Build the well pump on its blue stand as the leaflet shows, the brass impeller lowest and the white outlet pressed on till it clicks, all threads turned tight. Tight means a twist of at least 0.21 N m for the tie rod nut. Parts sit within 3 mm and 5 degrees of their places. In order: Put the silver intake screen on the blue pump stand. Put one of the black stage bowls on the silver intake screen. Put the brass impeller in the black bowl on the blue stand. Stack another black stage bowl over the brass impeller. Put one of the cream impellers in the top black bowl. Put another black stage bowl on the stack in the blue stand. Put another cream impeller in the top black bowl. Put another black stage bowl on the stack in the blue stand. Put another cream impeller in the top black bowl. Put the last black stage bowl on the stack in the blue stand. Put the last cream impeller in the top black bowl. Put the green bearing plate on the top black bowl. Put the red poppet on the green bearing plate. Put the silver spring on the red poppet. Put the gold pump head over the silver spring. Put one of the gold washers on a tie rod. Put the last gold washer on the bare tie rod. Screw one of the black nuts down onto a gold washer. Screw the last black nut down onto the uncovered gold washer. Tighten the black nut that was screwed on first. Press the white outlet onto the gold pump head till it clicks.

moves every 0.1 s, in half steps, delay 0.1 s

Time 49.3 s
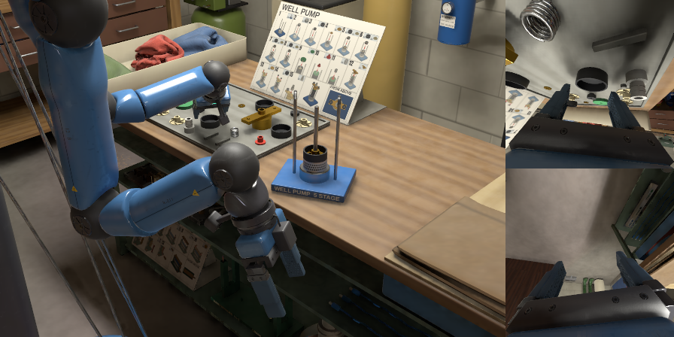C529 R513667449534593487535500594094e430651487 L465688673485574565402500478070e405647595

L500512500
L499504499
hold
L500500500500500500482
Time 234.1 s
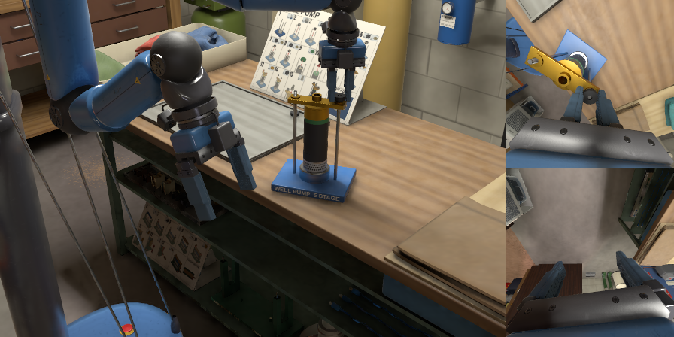C529 R490629457530593479557500582094e420613515 L548639583500600500600500497026e470572601

L500500500500610500500
L500500500500610500500
L500500500500610500500
L500500500500610500500
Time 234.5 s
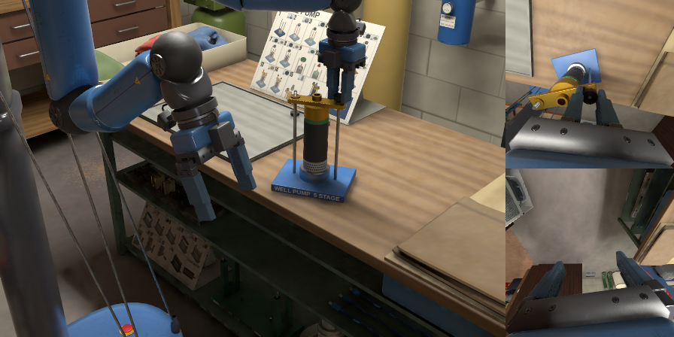C529 R490629457530593479557500582094e420613515 L548639583500600500565500424026e470572601

L500500500500600500510
L500500500500562500509
L500500500500512500500
L500500500500454500500
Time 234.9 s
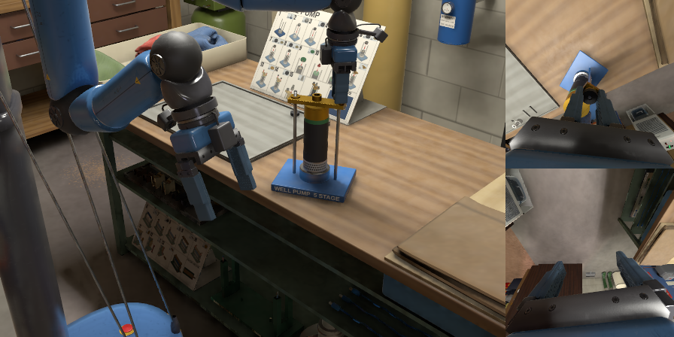C529 R490629457530593479557500582094e420613515 L548639583500600500503500400026e470572601

L500500500500412500500
L500498500500394500500
L500498500500390500500
L500500500500390500500
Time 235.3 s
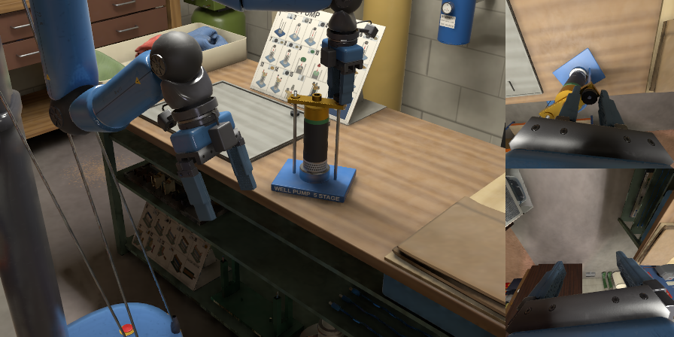C529 R490629457530593479557500582094e420613515 L548640583500600500554500416035e470572601

L500500500500392500500
L500498500500392500500
L500498500500390500500
L498500499500390500500
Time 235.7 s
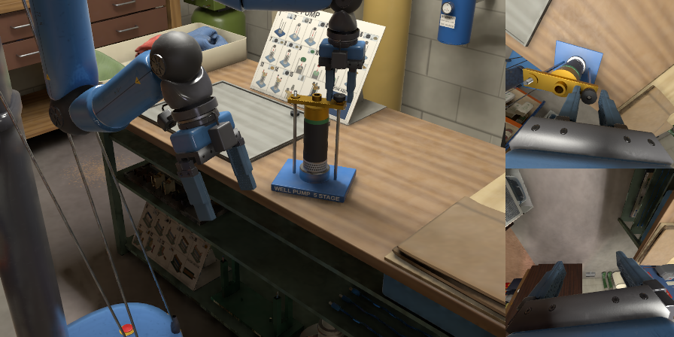C529 R490629457530593479557500582094e420613515 L548639583500600500598500483035e470572601

L497500501500390500500
L499500502500392500500
L500500500500392500500
L500500500500390500500
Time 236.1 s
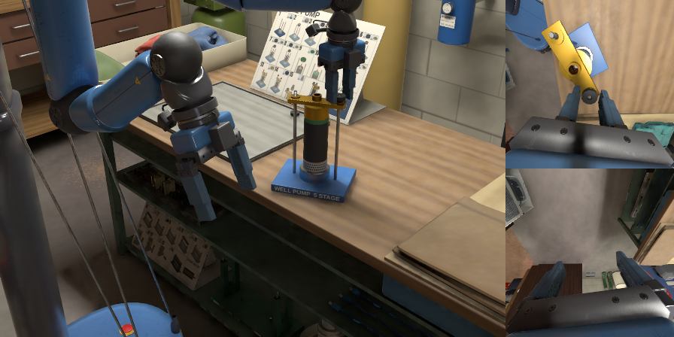C529 R490629457530593479557500582094e420613515 L548640583500600500579500561035e470572601

L500500500500390500500
L500498500500392500500
L500498500500392500500
L500500500500390500500
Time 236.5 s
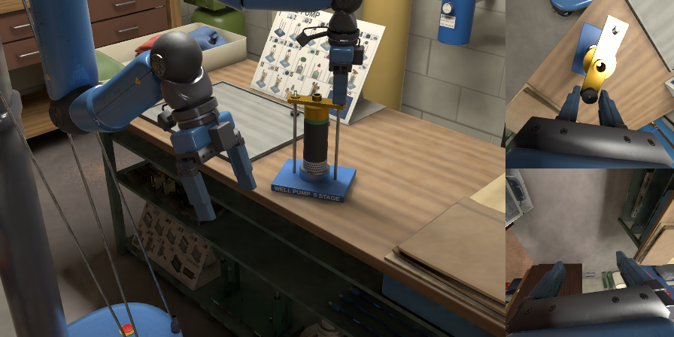C529 R490629457530593479557500582094e420613515 L548639583500600500499500600035e470571601

L500500500500390500500
L500498500499392497500
L500498500499392497500
L497500501500390500500
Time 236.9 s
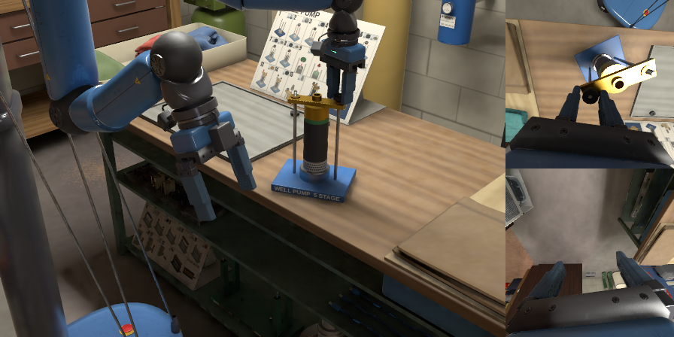C529 R490629457530593479557500582094e420613515 L548639583501600500426500567035e470572601

L498500499500390500500
L500500500500392500500
L500500500500392500500
L500498500498390499500
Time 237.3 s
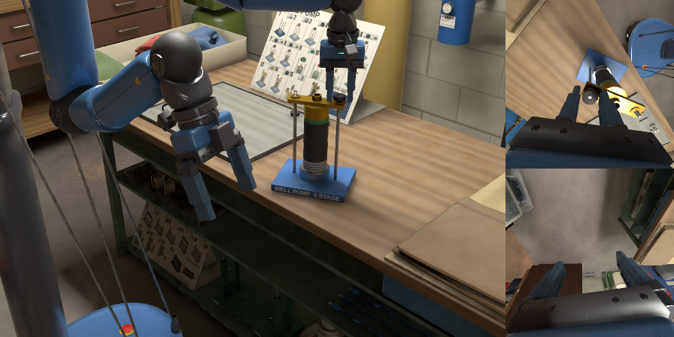C529 R490629457530593479557500582094e420613515 L548640583500600501400500501035e470572600

L500498500498392499500
L499500502500392500500
L500500500500398500500
L498500499500436500500
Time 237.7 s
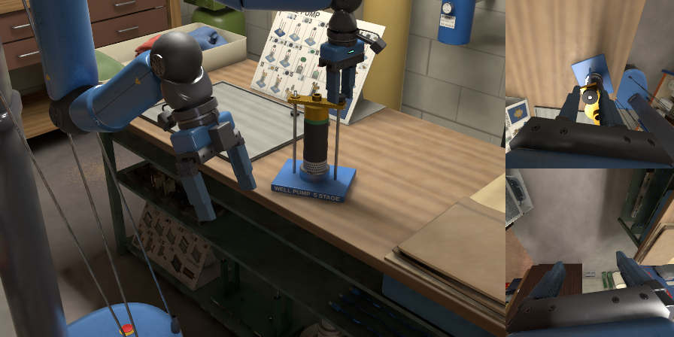C529 R490629457530593479557500582094e420613515 L548639583500600500431500427035e470572601

L500500500500478500500
L500500500
L500498500500500500484
hold
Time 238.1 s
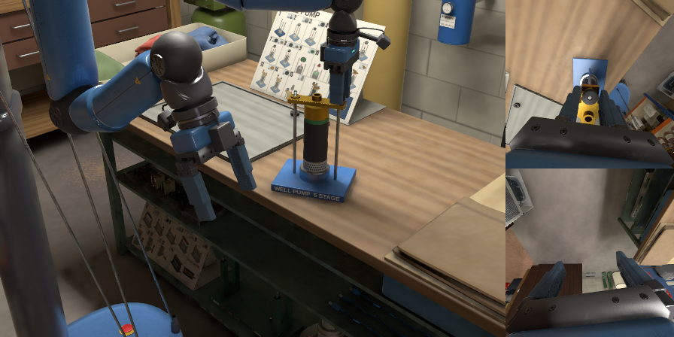C529 R490629457530593479557500582094e420613515 L548639583500600500455500411035e470572601

hold
hold
hold
hold
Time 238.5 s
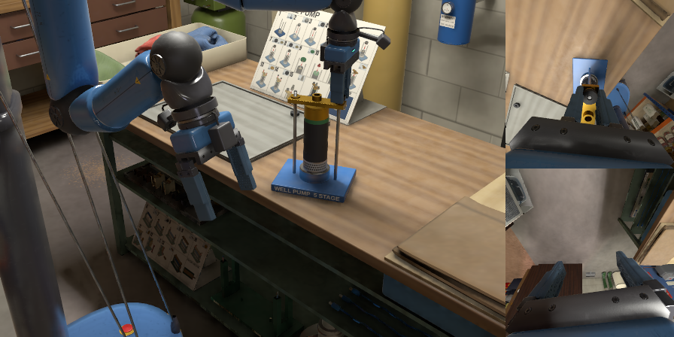C529 R490629457530593479557500582094e420613515 L548639583500600500455500411026e470572601

L499500502500500500493
L499500502500500500504
hold
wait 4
L500500500500542500500
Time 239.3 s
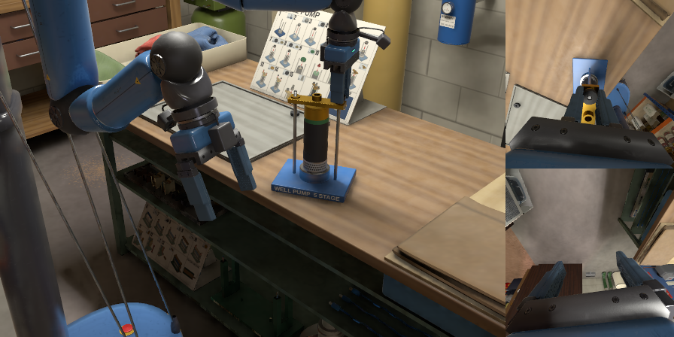C529 R490629457530593479557500582094e420613515 L548639583500600500454500411025e470572601

L500500500500584500500
L499500502500600500500
L499500502500600500500
L499500502500600500500
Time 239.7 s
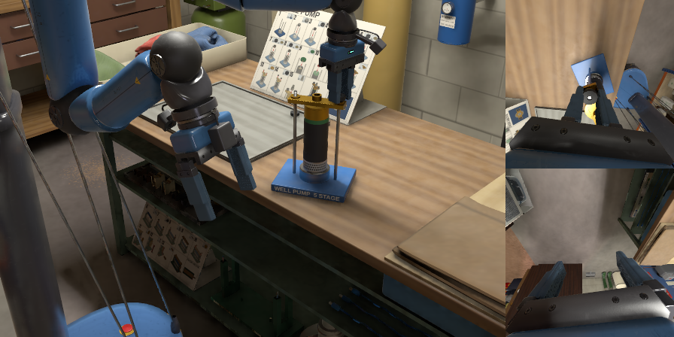C529 R490629457530593479557500582094e420613515 L548639582500600500417500444025e470572601

L499500502500602500500
L501500503500602500500
L501500503500600500500
L502500501500600500500
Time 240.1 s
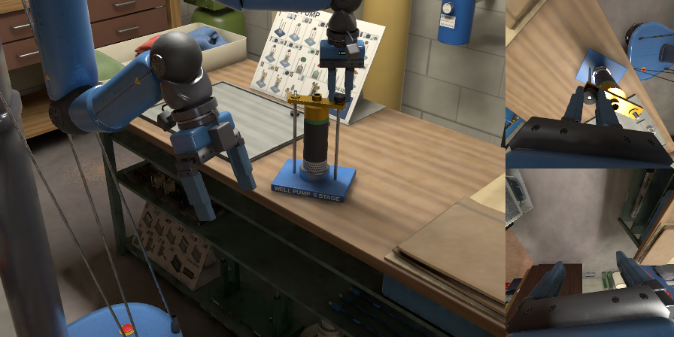C529 R490629457530593479557500582094e420613515 L548639582500600500401500517025e470572601

L502500501500602500500
L502500501500602500500
L502500501500594500500
L502500501500558500500
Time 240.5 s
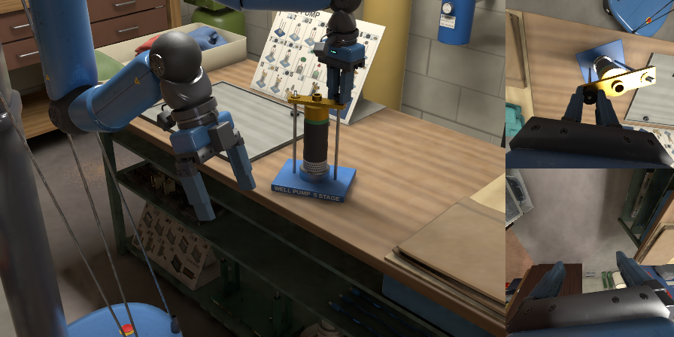C529 R490628457530593479557500582094e420613515 L547640582500600500440500580025e470572601

hold
hold
hold
L502500501502500501510
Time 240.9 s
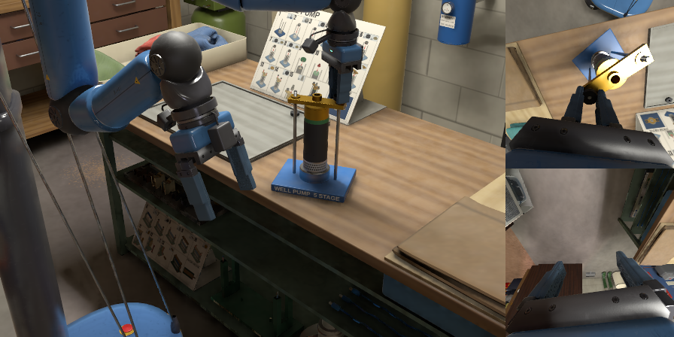C529 R490629457530593479557500582094e420613515 L547640583500600500463501593025e470572601

hold
hold
hold
hold
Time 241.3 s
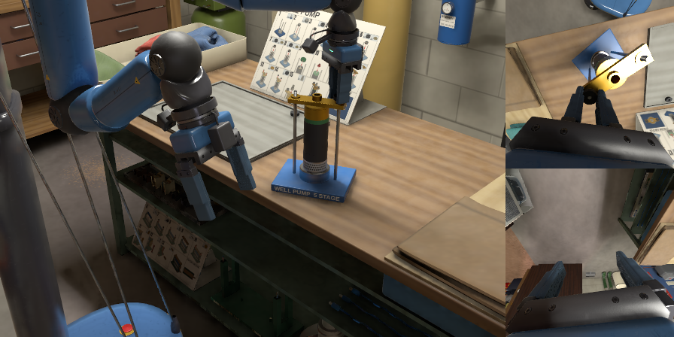C529 R490629457530593479557500582094e420613515 L547640583500600500463500593032e470572601

hold
L500490500
L498476499
L497468508501498498505
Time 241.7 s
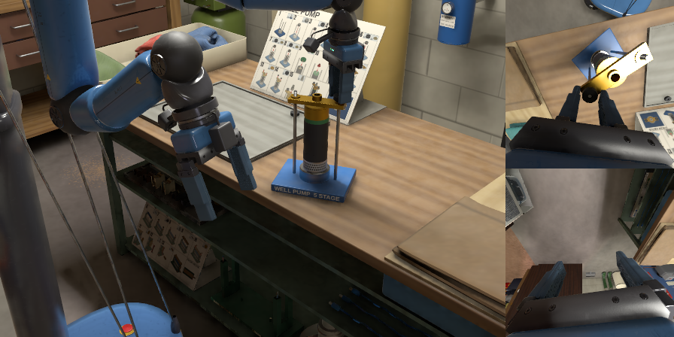C529 R490629457530593479557500582094e420613515 L548637583500600500463500593035e470572601

L495468523500496500500
L490478550500490500500
L487490581498484499500
L481504602500478500500
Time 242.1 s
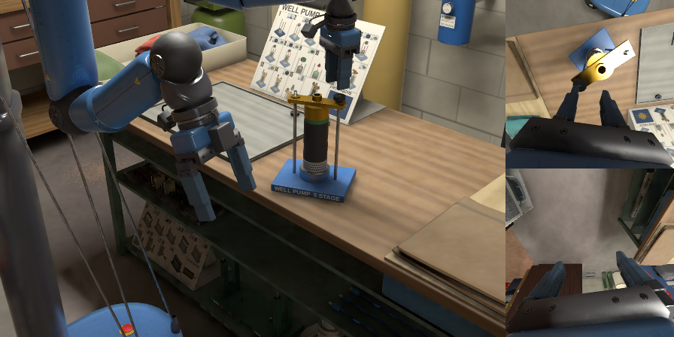C529 R490629457530593479557500582094e420613514 L546633593501600500456500590040e467578606

L480508608500476500500
L480512608500474500500
L478512607500474500500
L478514607500474500500
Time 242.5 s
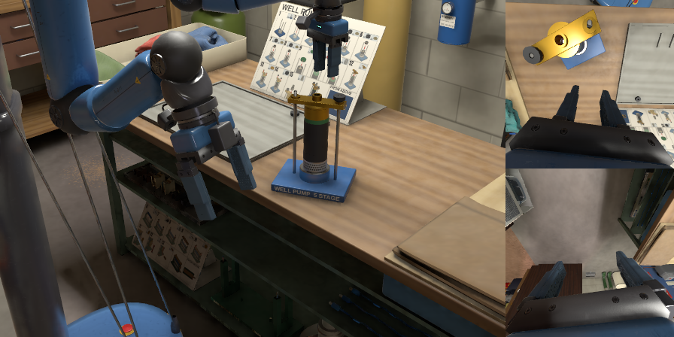C529 R490628457530593479557500582094e420613515 L542635614501600500442501581040e463584615

L481514606502474501500
L481514606502474501500
L480514608500474500500
L478514607500474500500
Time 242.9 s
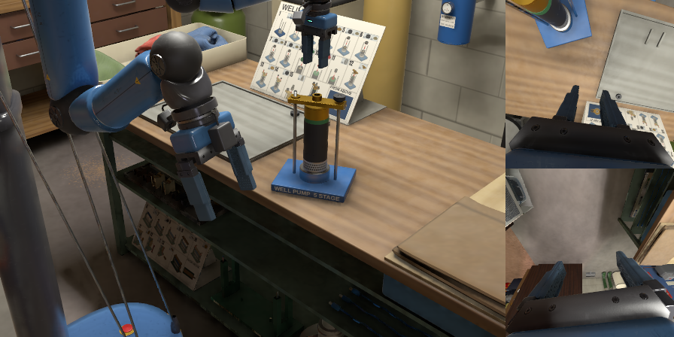C529 R490629457530593479557500582094e420613514 L538638637500600500427500568040e459587625

L478514607500474500500
L478512607500476500500
L481512606502476501500
L482512604502478501500
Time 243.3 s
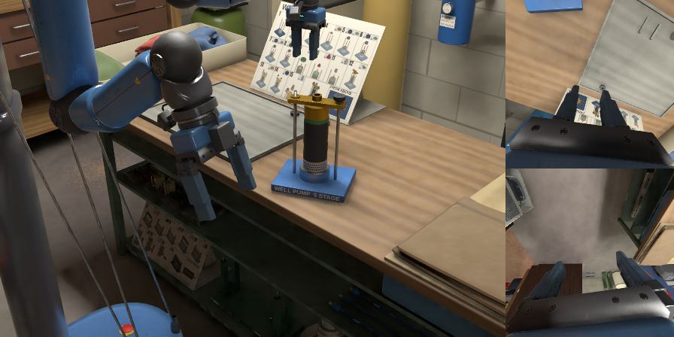C529 R490629457530593479557500582094e420613515 L533641661500600500415501553040e457587636

L480512599500484500500
L484508582501490498500
L488504556
L494498532502498501500
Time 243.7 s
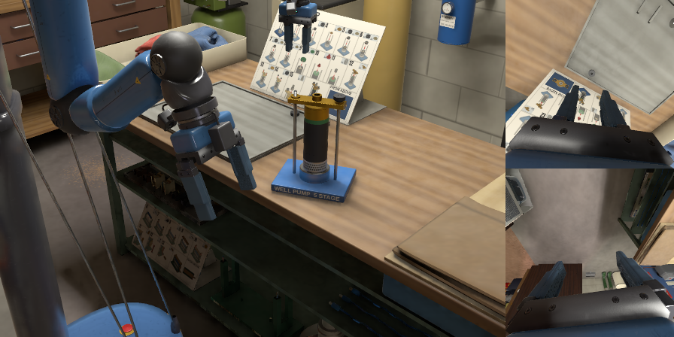C529 R490629457530593479557500582094e420613515 L529643681500600500410500543040e456584646

L497498512
hold
hold
hold
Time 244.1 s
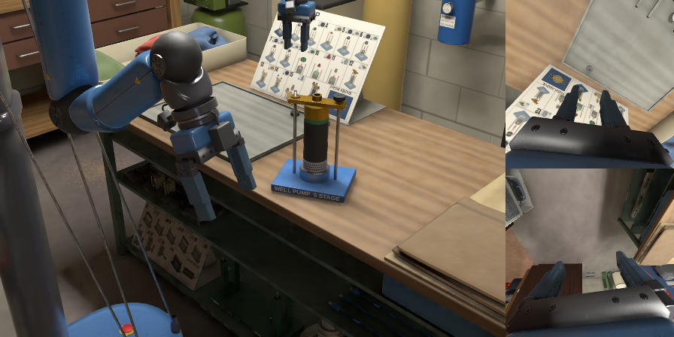C529 R490629457530593479557500582094e420613515 L529643683500600500410500543040e457583648

R500502500 L500502500
R500510500e500512500 L500512500e498514499
R499524502e500526500 L500524500e498528499
R500536500e500538500 L500536500e498540499
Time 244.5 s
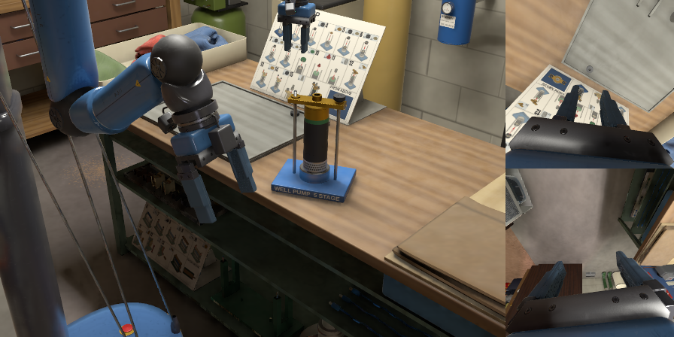C529 R490630457530593479557500582094e420614515 L528645683500600500410500543040e457583648

R500546500e499542502 L501546498e500542500
R500554500e495542504 L500554500e500544500
R500550500e496542502 L500548500e500542500
R500542500e500542500 L500540500e500542500
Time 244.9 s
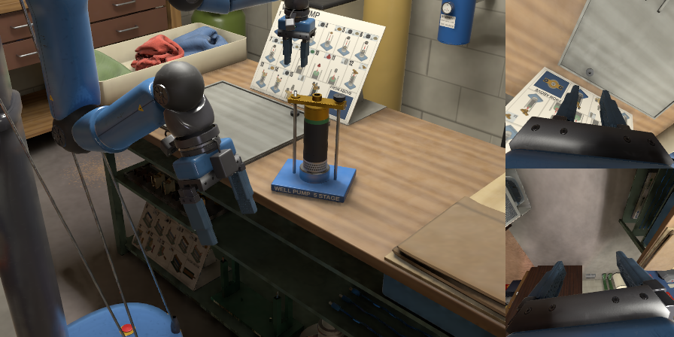C529 R490643457530593479557500582094e419625515 L529657683500600500410500543040e457595648

R500538500e501542498 L500538500e500542500
R500538500e501542498 L500540500e498542499
R498542499e500542500 L500542500e497542501
R498542499e500542500 L500542500e498544499
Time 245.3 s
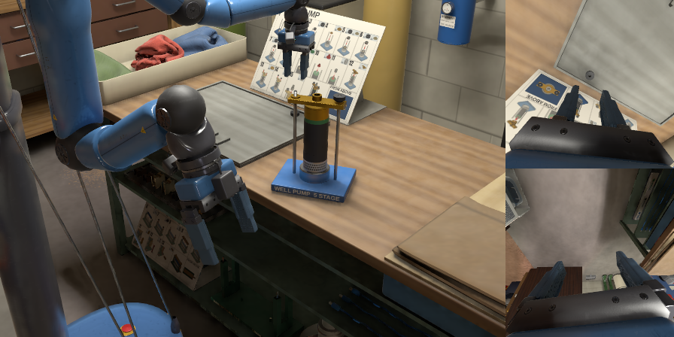C529 R490650457530593479557500582094e419632515 L529665683500600500410500543040e457602648

R500542500e500542500 L500542500e498544499
R500540500e500542500 L500540500e498542499
R500540500e500542500 L500540500e498542499
R500540500e500542500 L500540500e498542499
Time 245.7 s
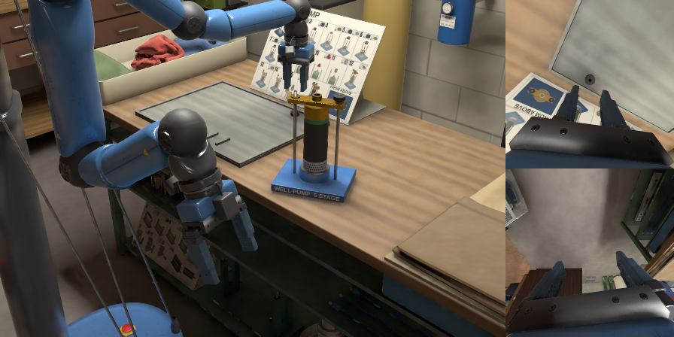C529 R490660457530593479557500582094e419641515 L529674683500600500410500543040e457611648

R500536500e501542498 L500536500e497544501
R500528500e505540496 L500526500e497542501
R500514500e505524496 L498514499e497526501
hold
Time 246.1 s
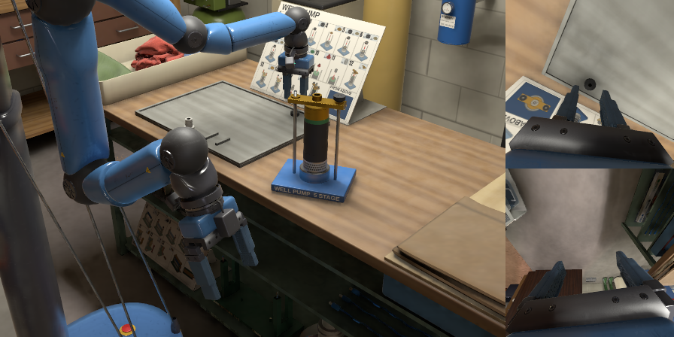C529 R490667457530593479557500582094e419650515 L529681683500600500410500543040e457620648

hold
hold
hold
L500502500
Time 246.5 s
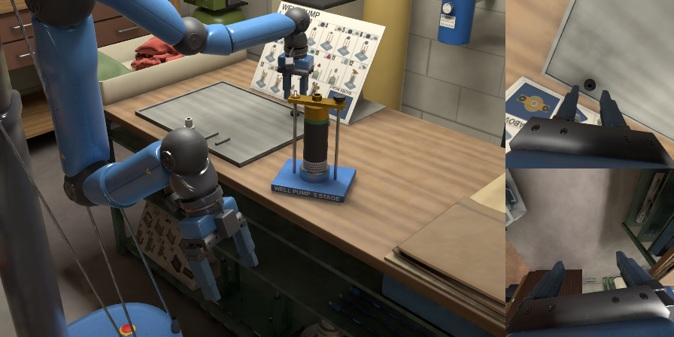C529 R490667457530593479557500582094e420651514 L529681683500600500410500543040e457621648

L501514503
L501526503
L499542502
L499552502
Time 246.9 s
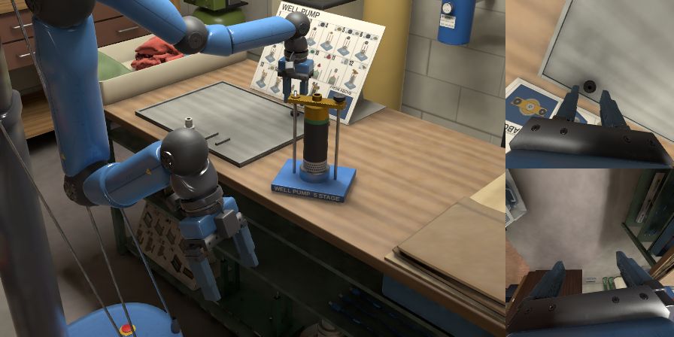C529 R490667457530593479557500582094e420651514 L529687683500600500410500543040e457620648

L499546502
L500530500
L500514500
hold
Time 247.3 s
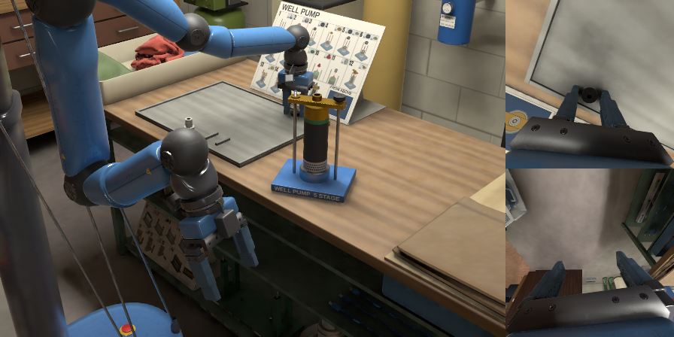C529 R490667457530593479557500582094e420651514 L528694684500600500410500543040e458619649

hold
L500500500500500500479
L500500500
hold
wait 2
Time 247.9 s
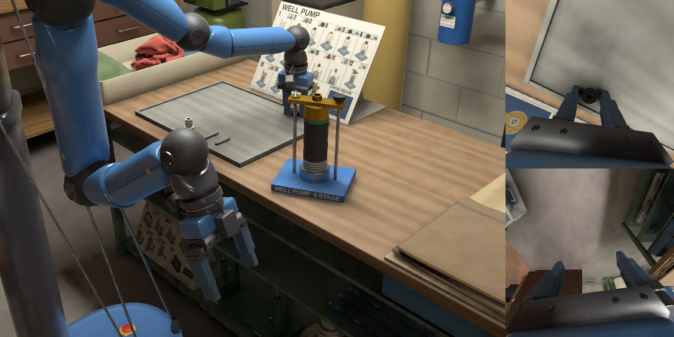C529 R490667457530593479557500582094e420651514 L529694684500600500410500543028e459619649

hold
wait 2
R500496500 L500496500500500500494
R500488500e500488500 L500488500e496492500
R498476499e499474502 L498474499e497476501
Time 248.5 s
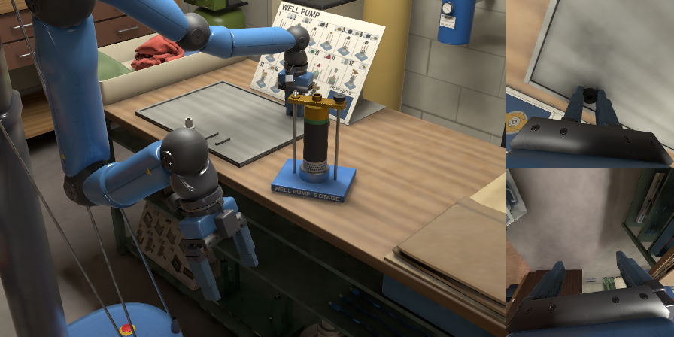C529 R490667457530593479557500582094e420651514 L529694684500600500410500543025e459619649

R498462499e499462502 L498462499e498464499
R497454501e501458498 L498454499e496462500
R500450500e504460498 L500450500e496464500
R500456500e504460498 L500454500e497464501
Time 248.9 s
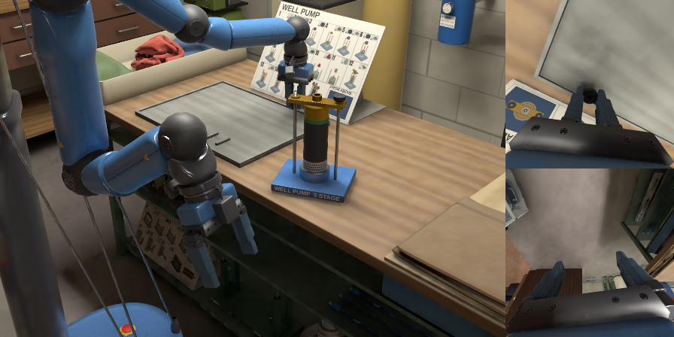C529 R490659457530593479557500582094e420644514 L529686684500600500410500543025e458612649

R500460500e501460498 L500460500e497462501
R500460500e500460500 L500462500e498462499
R500462500e500460500 L500462500e500462500
R500462500e500462500 L500462500e498462499
